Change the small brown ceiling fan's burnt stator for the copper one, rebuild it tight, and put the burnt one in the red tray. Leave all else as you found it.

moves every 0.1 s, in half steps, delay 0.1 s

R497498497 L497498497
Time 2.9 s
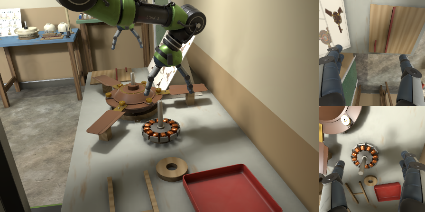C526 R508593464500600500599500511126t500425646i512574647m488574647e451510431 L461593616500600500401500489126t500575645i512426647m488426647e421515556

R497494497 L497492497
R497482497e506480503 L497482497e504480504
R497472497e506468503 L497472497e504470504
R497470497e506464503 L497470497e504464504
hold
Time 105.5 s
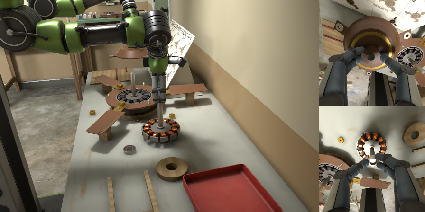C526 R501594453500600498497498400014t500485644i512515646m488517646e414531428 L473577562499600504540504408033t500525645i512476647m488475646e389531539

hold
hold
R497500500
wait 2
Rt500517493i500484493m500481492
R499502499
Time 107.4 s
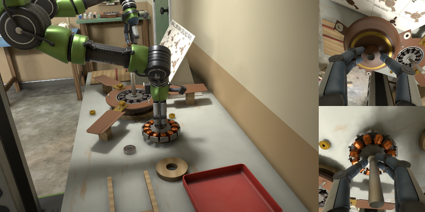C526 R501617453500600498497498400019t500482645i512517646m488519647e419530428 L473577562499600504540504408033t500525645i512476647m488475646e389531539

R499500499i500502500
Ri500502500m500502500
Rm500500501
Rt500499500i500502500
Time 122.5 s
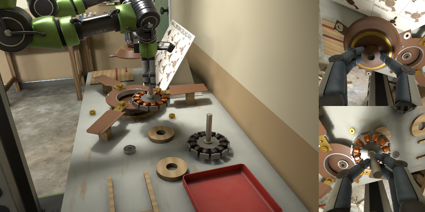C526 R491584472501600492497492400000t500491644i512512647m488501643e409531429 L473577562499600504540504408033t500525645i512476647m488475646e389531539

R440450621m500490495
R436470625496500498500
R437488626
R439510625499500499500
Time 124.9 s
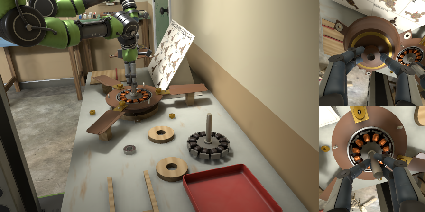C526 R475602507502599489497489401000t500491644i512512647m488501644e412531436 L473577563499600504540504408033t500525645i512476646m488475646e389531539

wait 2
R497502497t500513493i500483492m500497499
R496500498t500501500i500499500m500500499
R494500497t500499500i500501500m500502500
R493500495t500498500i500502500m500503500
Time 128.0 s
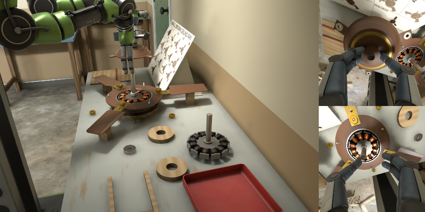C526 R474584496502599490497490401047t500467646i512531647m488531647e406531429 L473577563499600504540504408033t500525645i512476646m488475646e389531539

R501534363504498502500
R500542361504498502500
R500546364504498502500
R500552367
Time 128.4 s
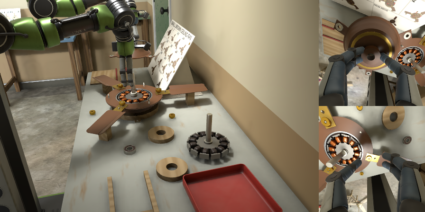C526 R475590475501600493498493400047t500467646i512532647m488531647e396531423 L473577562499600504540504408033t500525645i512476646m488475646e389531539

R498558368503498500500
R499564370503498500500
R498566371503498500500
R499568373503498500500
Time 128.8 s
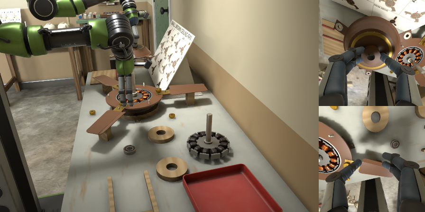C526 R475600455501600495499495400047t500467646i512532647m488531647e390531424 L473577562499600504540504408033t500525645i512476646m488475646e390531540

R499570375
R500580388501498501500
R499586405
R500580438
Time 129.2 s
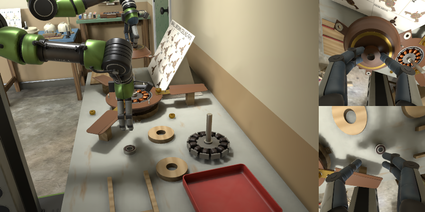C526 R475611437500600497500497400047t500467646i512532647m488531647e392531427 L473577562499600504540504408033t500525645i512476646m488475646e390531540

R500566465500500500500
R499542484
R497522494
hold
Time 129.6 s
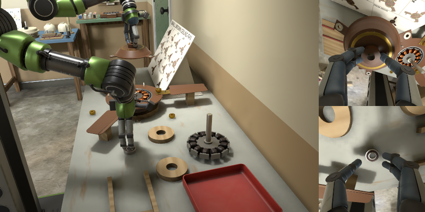C526 R475620433500600498500498400047t500467646i512532647m488531647e396531428 L473577562499600504540504408033t500525645i512476646m488475646e389531539

hold
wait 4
R499500501
hold
hold
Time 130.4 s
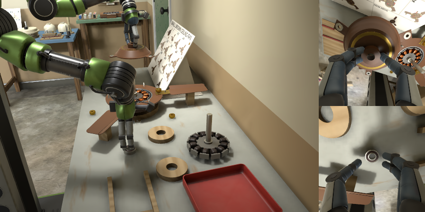C526 R475620433500600497500497400047t500467646i512532647m488531647e396531428 L473577562499600504540504408033t500525645i512476646m488475646e390531539

hold
R499510499
R499522496500498500500
R499532496
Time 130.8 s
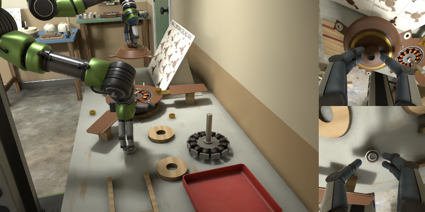C526 R475622433500600497500497400047t500467646i512532647m488531647e397531427 L473577562499600504540504408033t500525645i512476646m488475646e390531539

R499534496t500505500i500495500m500495500
R499528499
Rt500505500i500494500m500494500
Rt500506500i500494500m500494500
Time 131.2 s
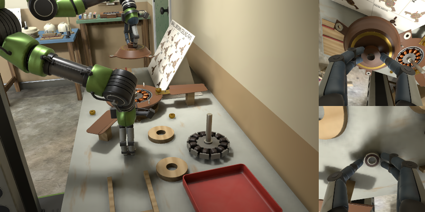C526 R475626433500600497501497400038t500472646i512527647m488527647e399531427 L473577562499600504540504408033t500525645i512476646m488475646e390531539

Rt500505500i500494500m500494500
Rt500501500i500494500m500499500
Rt500505499i500496499m500496499
Rt500513496i500491497m500490497
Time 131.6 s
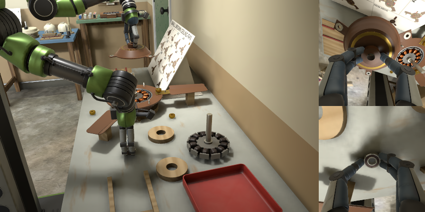C526 R475627433500600497501497400033t500474646i512523647m488524647e399531427 L473577562499600504540504408033t500525645i512476646m488475646e389531539

Rt500521492i500486495m500484495
Rt500516494i500489496m500487496
R497486500i500488496
R497468503
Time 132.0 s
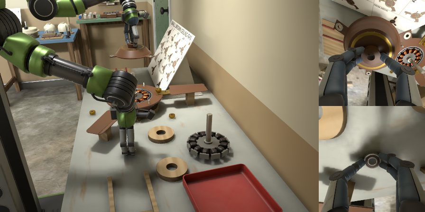C526 R475626433500600497501497400030t500476645i512523647m488524647e399531427 L473577562499600504540504408033t500525645i512476646m488475646e390531539

R496444523
R498426548
R497420579500502500500
R499420602
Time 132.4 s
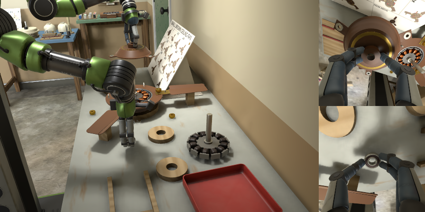C526 R475617438500600497501497400030t500476645i512523647m488524647e394531427 L473577562499600504540504408033t500525645i512476646m488475646e389531539

R498424616t500516494i500486495m500485495
R498426622501502499500t500518494i500485495m500484495
R498428624t500520492i500483494m500482494
R497428626
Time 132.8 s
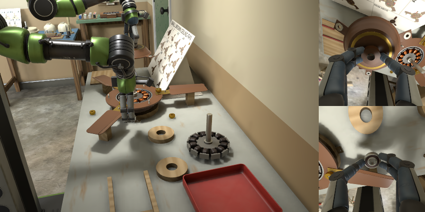C526 R475606456500600496500496400030t500476645i512523646m488524647e392531425 L473577562499600504540504408033t500525645i512476646m488475646e390531540

R497428626503502500500
R499428626t500520493
R499428626
R498428627503502500500
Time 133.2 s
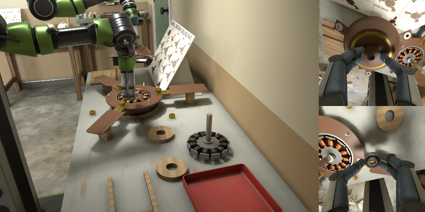C526 R475595476500600496499496400030t500476644i512523646m488524647e397531424 L473577562499600504540504408033t500525645i512476646m488475646e390531540

R499426626
R498430624
R498442622501502501500
R496458613
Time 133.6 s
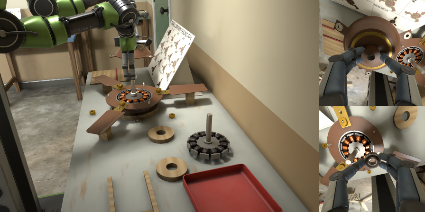C526 R476584495500600497498497400030t500476644i512523646m488524647e405531429 L473577562499600504540504408033t500525645i512476646m488475646e389531539

R497488582
R497514547
R498520518
R497516506501500499500
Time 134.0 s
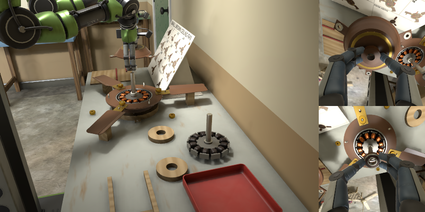C526 R475584506500600497497497400030t500476644i512523646m488524647e410531433 L473577563499600504540504408033t500525645i512476646m488475646e389531539

hold
hold
hold
hold
R499504499
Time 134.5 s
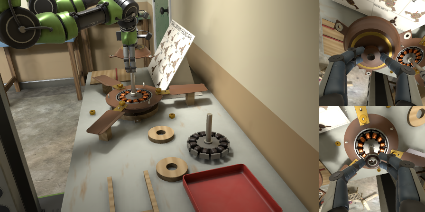C526 R475585506500600497497497400030t500476644i512523646m488524647e410531433 L473577563499600504540504408033t500525645i512476646m488475646e389531539

R497508497
R497512497
R497512497
R499510499
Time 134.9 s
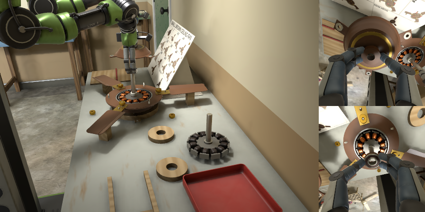C526 R475587506500600497497497400030t500476644i512523646m488524647e410531433 L473577563499600504540504408033t500525645i512476646m488475646e389531539

R499510499
hold
hold
hold
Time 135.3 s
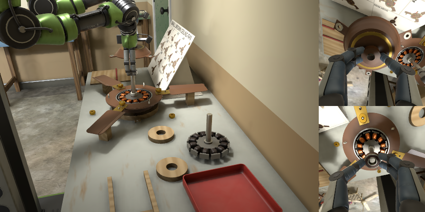C526 R475588506500600497497497400030t500476644i512523646m488524647e410531433 L473577563499600504540504408033t500525645i512476646m488475646e389531539

hold
R497510497
R497522497
R497546497
R497566497
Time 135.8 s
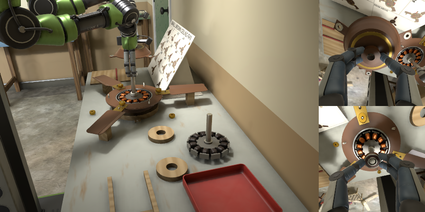C526 R475591506500600497497497400030t500476644i512523646m488524647e410531433 L473577563499600504540504408033t500525645i512476646m488475646e389531539

R499580499
R497584497
R499570499
R497552497t500514496i500487496m500486496
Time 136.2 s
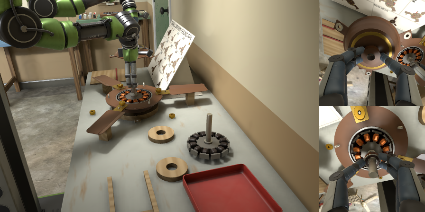C526 R475604506500600497498497400030t500476644i512523646m488524647e411531434 L473577563499600504540504408033t500525645i512476646m488475646e389531539

R499532499t500505499i500495499m500495499
Rt500499500i500501500m500501500
R499506499t500498500i500502500m500502500
Rt500498500i500503500m500503500
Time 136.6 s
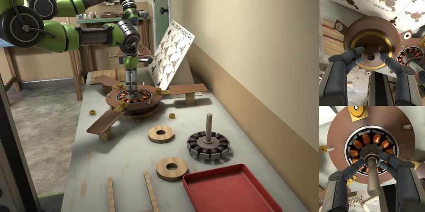C526 R475608506500600497497497400034t500474645i512525647m488525647e411531435 L473577563499600504540504408033t500525645i512476646m488475646e389531539

Rt500497500i500504500m500504500
Rt500494500i500506500m500506500
Rt500495500
hold
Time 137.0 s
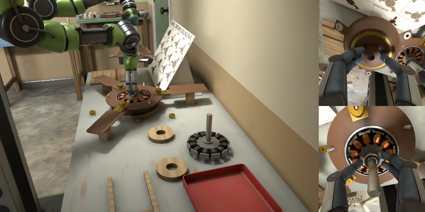C526 R475608506500600497497497400045t500468645i512530647m488531647e411531435 L473577563499600504540504408033t500525645i512476646m488475646e389531539

hold
hold
R497484497
R499466499
R499432499
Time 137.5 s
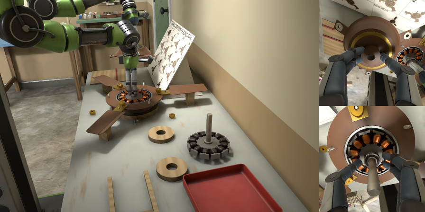C526 R475606506500600497497497400047t500468645i512531647m488532647e411531434 L473577563499600504540504408033t500525645i512476646m488475646e389531539

R499402499
R502376496
R509374492500502500500t500504501i500495500m500495500 L499496496
R535422476499506501500t500510501m500494500 L499494482500502500500
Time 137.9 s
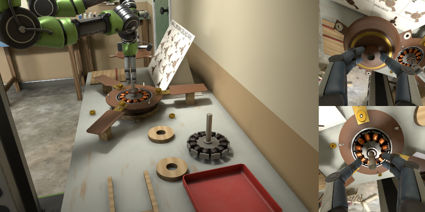C526 R476590506501600498497498400045t500468645i512530647m488531647e410531433 L473577563499600504540504408033t500525645i512476646m488475646e389531539

R564484460499510501500t500505500i500494500m500494500 L500494462500504500500
R587538447499514501500t500506500i500494500m500494500 L500492429500508500500
R596566441497514500500t500502499i500499499m500498499 L502488402499512499500
R599578439497514500500t500510497i500494498m500493498 L503486383499514499500
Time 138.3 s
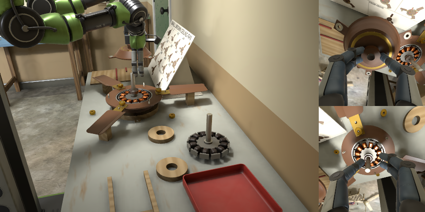C526 R487591499499600497491497400031t500476646i512524647m488524647e414530435 L474576554499600504537504407033t500525645i512476646m488475646e388531538

R597582440497514500500t500501500i500498500m500497500 L502486373499516499500
R597584440499514499500t500506498i500494499m500494499 L502486373499516499500
R596584441499514499500t500497501i500500501m500501501 L501486371499516499500
R587590447499514499500 L502486373497516500500
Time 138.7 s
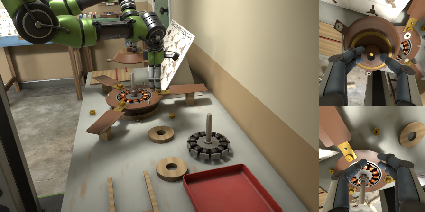C526 R502604490499600496484496401021t500481644i512520646m488519646e425528438 L475574535500600504529504404033t500525645i512476646m488475646e385531536

R573594455499512499500 L502486373497516500500
R545584469m500501500 L504486371497516500500
R525568483 L502492376499516499500
R507540493 L500520394499512499500
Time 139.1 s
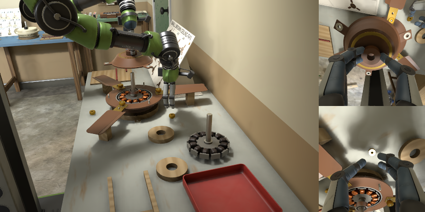C526 R512618485498600495479495402026t500478645i512521647m488521647e436524440 L476573516500600503521503402033t500525645i512476646m488475646e386531534

R500520497 L498550418499510499500
L498566450
L498560474
L499540493t500469486i500525490
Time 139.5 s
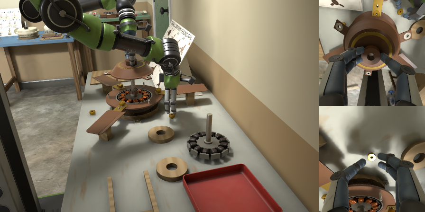C526 R512620484499600495479495402027t500478645i512521647m488522647e438524441 L476581505500600503517503401032t500525645i512476646m488475646e387531533

L499520499
hold
hold
hold
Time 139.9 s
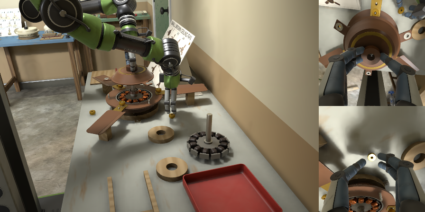C526 R512620484499600495479495402027t500478645i512521647m488522647e438523441 L476584505500600503516502401032t500525645i512476646m488475646e387531533

hold
hold
hold
L499498501
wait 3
R496510501 L497504500
R496522501 L497514500501498499500
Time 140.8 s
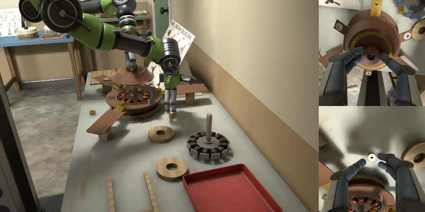C526 R512620484499600495479495402027t500478645i512521647m488522647e438523441 L476584505500600503516502401032t500525645i512476646m488475646e387531534

R497532503 L497524500
R497534503t500503500i500496500m500496500 L497530500
R499526501t500504500i500495500m500495500 L497542500
Rt500504500i500495500m500495500 L496552498
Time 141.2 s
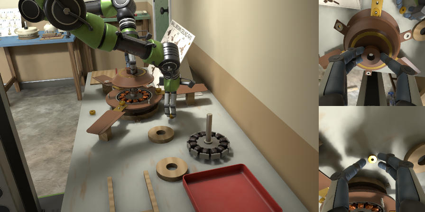C526 R512625485499600495479495402023t500479645i512519647m488520647e442521443 L476588505501600503517503402032t500525645i512476646m488475646e386531534

R497506500t500504500i500495500m500495500 L496554498500500500500
Rt500504500i500495500m500495500 L496550498
Rt500499500i500498500m500495500 L496534498
Rt500510496i500492497m500492497
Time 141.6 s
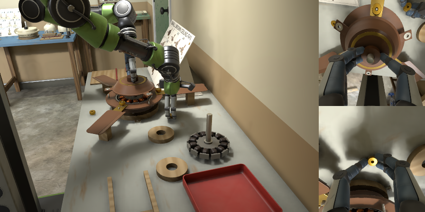C526 R512627485499600495479495402015t500483645i512515647m488515647e443521443 L475597505501600503517503402032t500525645i512476646m488475646e387531533

Rt500521490i500484493m500484493
Rt500530484i500477489m500478489
Rt500528485m500478489
Rm500476488
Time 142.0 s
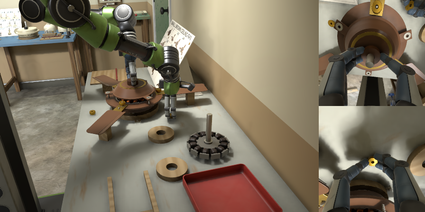C526 R512627485499600495479495402011t500486644i512513646m488514647e443521443 L475598505501600503517503402032t500525645i512476646m488475646e387531533

hold
hold
hold
R497496500
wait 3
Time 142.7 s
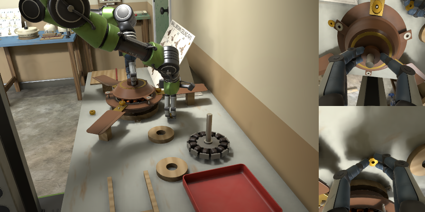C526 R512627485499600495479495402010t500486643i512513646m488514647e442521443 L475598505501600503517503402032t500525645i512476646m488475646e387531533

R497484497 L500500500
R496468496500496500500 L500504500499500501500
R496438487501478499500 L500508500
R495410477503458500500 L499512499
R493392466506440500500 L499516499
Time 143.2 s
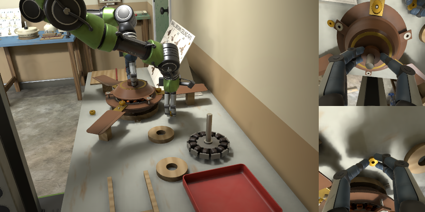C526 R511621484499600496484496401010t500486643i512512646m488514647e437524440 L476599505500600503517502402032t500525645i512476646m488475646e387531533

R492388461507430502500 L499518499
R491404467507438502500t500525486m500475487 L499518499
R493428474504450502500 L497516500
R496456484503470500500 L497510500
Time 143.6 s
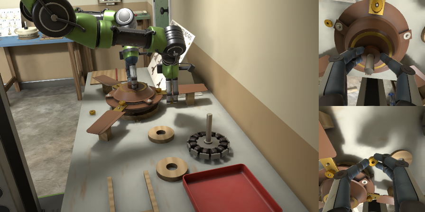C526 R511606479500600499517499401010t500486643i512512646m488514647e434526437 L476603505500600503517503402032t500525645i512476646m488475646e388531533

R498476491501484501500
hold
L497500500
hold
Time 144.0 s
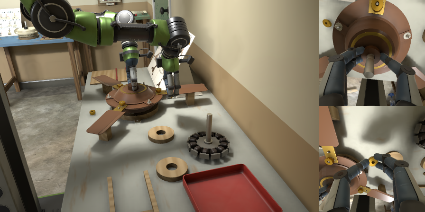C526 R510602478500600500527500404010t500486643i512513646m488514647e435525436 L476603505500600503517503402032t500525645i512476646m488475646e388531533

hold
Rt500523489i500480491m500476488 Lt500484495i500513497m500513497
R497498500500498500500t500521490i500481491m500477488 Lt500501500i500501500m500501500
R491498502500488500500t500520491i500482492m500478489 L497498500t500501500i500499500m500499500
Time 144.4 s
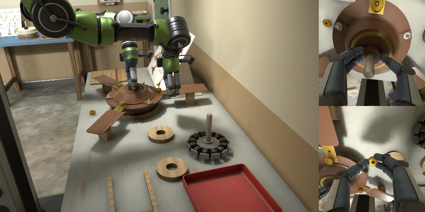C526 R510602478500600500527500404011t500486644i512512646m488514646e435525436 L476603505500600503517503402034t500526645i512475647m488474646e388531533

R481496506499472499500 L499494499t500502500i500498500m500498500
R467494511499444499500t500520491i500483492m500479490 L499480499t500503500i500497500m500497500
R453490519499416496500m500480490 L499458499t500507500i500492500m500493500
R440488523497394497500t500519492i500484493 L497422500i500492500m500493500
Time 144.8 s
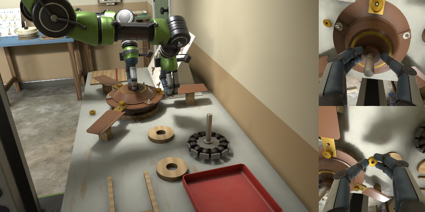C526 R507601479501600499549499413011t500485644i512512646m488514646e435525437 L476601505500600503517502402043t500531645i512471647m488470647e388531533

R434486526497382497500 L494396500t500496500i500505500m500505500
R431486526497378497500 L472404496t500489500m500510500
R431488526497382497500 L444436492501498501500t500498500i500502500m500502500
R437502523496402498500t500520491i500485493m500481491 L411492487t500491498i500508498m500508498
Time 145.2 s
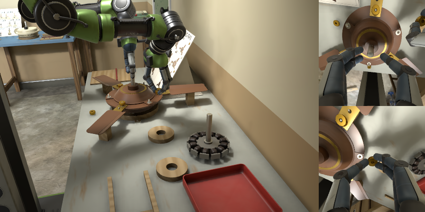C526 R497599483504600500591496458011t500485644i512512646m488514646e433525441 L473588504500600503517502402035t500526645i512473647m488474647e384531534

R443516520496426498500 L392538483504498502500t500499500i500502500m500502500
R460530515497442500500 L380570480t500490497i500508498m500508498
R476536509499450501500 L376584478503498500500t500499501i500502501m500501501
R489528502500464500500 L376590478t500496499i500504499m500504499
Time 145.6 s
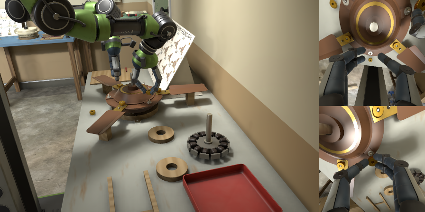C526 R490603486505600500600495494011t500485644i512512646m488514646e432525443 L456595502500600504518504402023t500520644i512479646m488479645e369531537

L378592480501496501500t500489496i500510497m500510497
R497506500500492500500 L389598483t500502502i500499501m500499501
L402602485t500506503
L431592490
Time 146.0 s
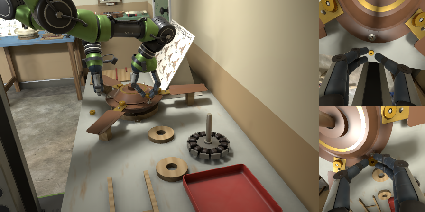C526 R490605486505600500600495504011t500485644i512512646m488514646e433525444 L438610499499600505520506402021t500520645i512481646m488481646e358529543

L459574494i500498500
L482548498t500501500
hold
hold
